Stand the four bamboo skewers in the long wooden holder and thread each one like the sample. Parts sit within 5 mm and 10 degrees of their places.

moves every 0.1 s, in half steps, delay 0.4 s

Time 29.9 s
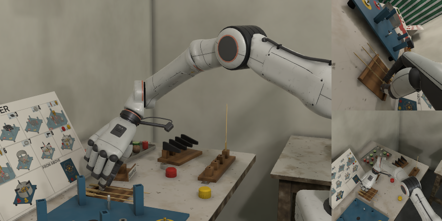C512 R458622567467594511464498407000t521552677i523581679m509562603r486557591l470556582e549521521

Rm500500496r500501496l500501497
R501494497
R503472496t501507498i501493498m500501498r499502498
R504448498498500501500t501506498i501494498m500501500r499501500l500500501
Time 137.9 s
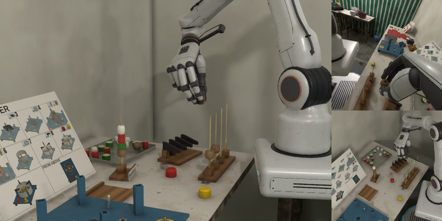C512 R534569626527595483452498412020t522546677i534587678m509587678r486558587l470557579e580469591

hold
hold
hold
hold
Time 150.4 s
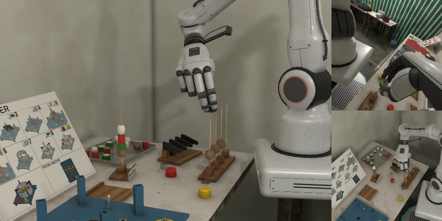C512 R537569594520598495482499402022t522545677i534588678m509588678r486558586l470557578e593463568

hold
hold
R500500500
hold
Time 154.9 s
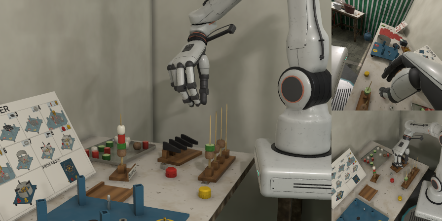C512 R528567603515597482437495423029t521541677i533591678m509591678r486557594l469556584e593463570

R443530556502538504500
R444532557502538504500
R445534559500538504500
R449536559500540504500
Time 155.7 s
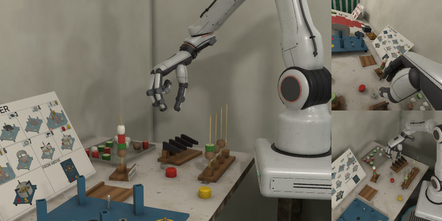C512 R505577626500596473405492469029t521541677i533591678m509591678r486557594l469556584e585466584

R460534554501540502500
R462534553500540500500
R464534549500538500500
R467532546500538500500
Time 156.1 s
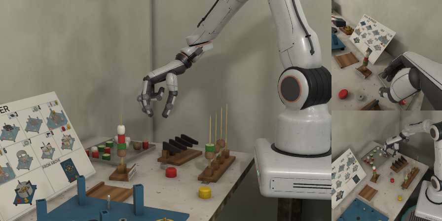C512 R495585638492596472400491498029t521541677i533591678m509591678r486557594l469556584e580469591

R469530545497538499500
R471530544497538499500
R472532543497540499500
R476534541497540499500
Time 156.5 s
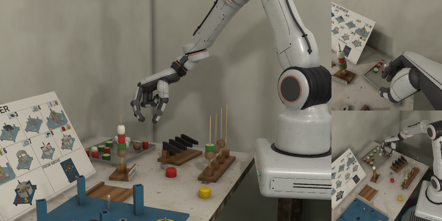C512 R486593650485595473404492527029t521541677i533591678m509591678r486557594l469556584e576472596

R479534539499538498500
R484540539499538498500
R487546536499538498500
R493546526499530498500
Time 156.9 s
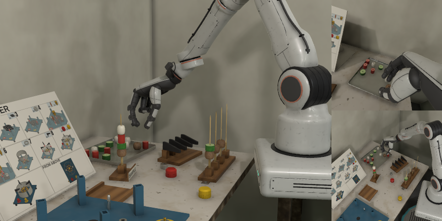C512 R480600660478594474416495554029t521541677i533591678m509591678r486557594l469556584e572476600

R497542517499520498500
R499524507501510497500
R500506500502504499500
hold
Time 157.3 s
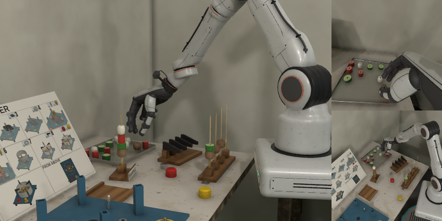C512 R476609669473594478434499575029t521541677i533591678m509592678r486557594l469556584e567480603

hold
hold
hold
hold
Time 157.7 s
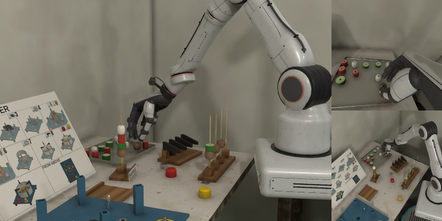C512 R476614671472594479439500579029t521541677i533591678m509592678r486557594l469556584e564482605

R503496496
hold
R501498497
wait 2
R502510499
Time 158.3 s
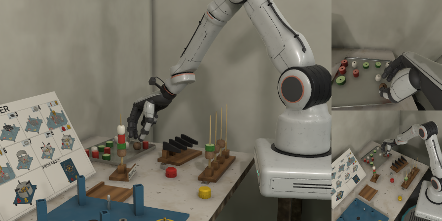C512 R476614671472594479439499579029t521541677i533591678m509592678r486557594l469556584e564482605

R502522499502500499500
R502528499
R502524499
R502522499
R502518499
R502508499
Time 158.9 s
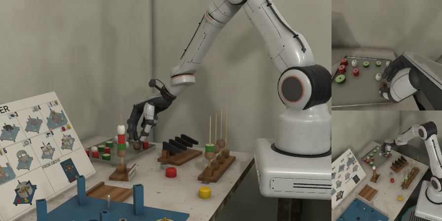C512 R476616671473594480439499579029t521541677i533591678m509592678r486557594l469556584e563483606

R502502499
Rt500500499
Rt500505499i500496499m500497500
Rt500506499i500494499m500495500
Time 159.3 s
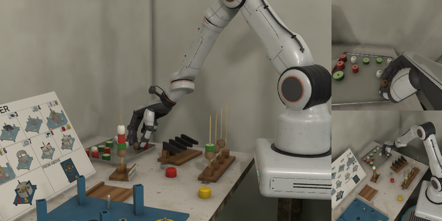C512 R476622671473594480439499579029t521541677i533591678m509592678r486557594l469556584e561486608

Rt500505500i500495500
Rt500501500i500501500m499500500
Rt500503499i500500499m499500499r500500498l501500498
Ri500500499r500500496l501501496
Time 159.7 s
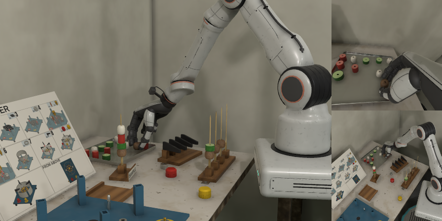C512 R476622671473594480439499579027t522542677i533590678m509591678r486557594l469556584e561486608

Rt500505499i500497500m500497500r500500496
Rr500500496l500501497
Rr500501497l500501498
Rr500501497l500500498
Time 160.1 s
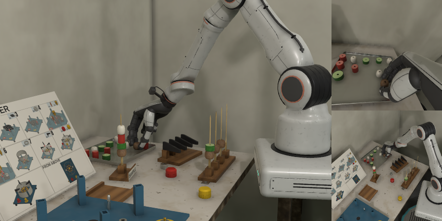C512 R476622671473594480439499579024t521544677i534589678m509589678r486557593l470556584e561486608

hold
R501496497
R501474497
R504448498500498500500
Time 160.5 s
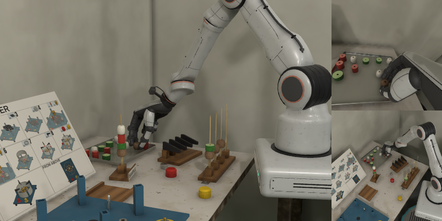C512 R476622671473594480439499579022t521545677i534588678m509588678r486557588l470557579e561486608

R515428495501490502500
R530430489500480500500
R544440485500470500500
R551448481500464500500
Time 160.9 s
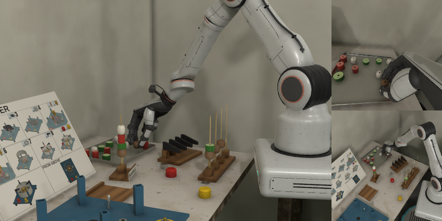C512 R476619671473594480439499579021t521545677i534588678m509588678r486558586l469557578e562485608

R555456479497462499500
R555454479497460499500
R555456479497460499500
R555456479498460501500
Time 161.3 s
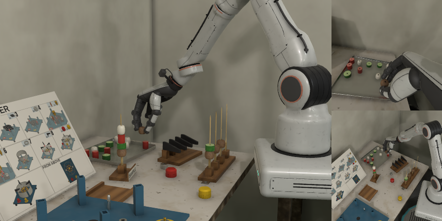C512 R483605668476594477427498568021t521545677i534587678m509588678r486558586l469557578e569478603

R553454480498462501500
R553454480497460499500
R553456480497460499500
R553458480497462499500
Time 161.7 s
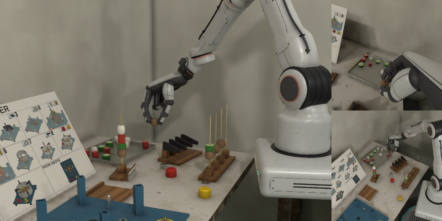C512 R494596664484594471410498545021t521545677i534587678m509588678r486558586l469557578e577475601

R552460478497462499500
R550460479498460501500
R550462479498460501500
R548466480497462499500
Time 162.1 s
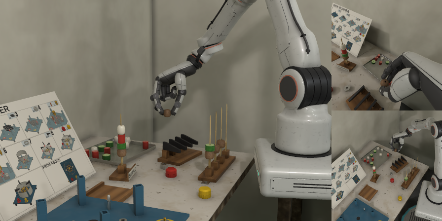C512 R506586659492594468402498518021t521545677i534587678m509588678r486558586l469557578e581473600

R548470480497462499500
R550470479497462499500
R549472478497460499500
R547476478498460501500
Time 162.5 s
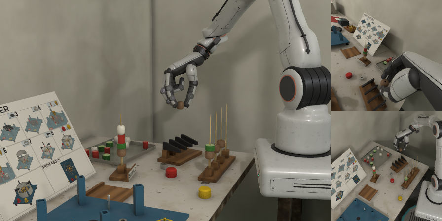C512 R517578655501595468401497489021t521545677i534587678m509588678r486558586l469557578e584472600

R546480479498462501500
R547480478497462499500
R546484477499460498500
R545488478499460498500
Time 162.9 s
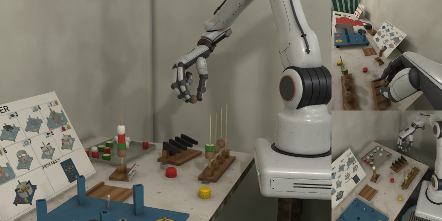C512 R528572650510595469408498462021t521545677i534587678m509588678r486558586l469557578e585472600

R545490478497462499500
R546494479497462499500
R546496479498462501500
R545498478498462501500
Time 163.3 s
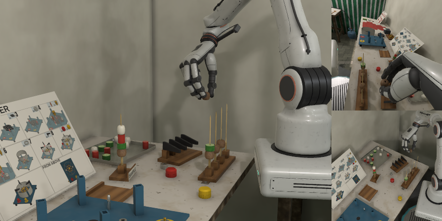C512 R539569646518595474422498437021t521545677i534587678m509588678r486558586l469557578e585472599

R541502479497464499500
R534502483499470498500
R519502488497482499500
hold
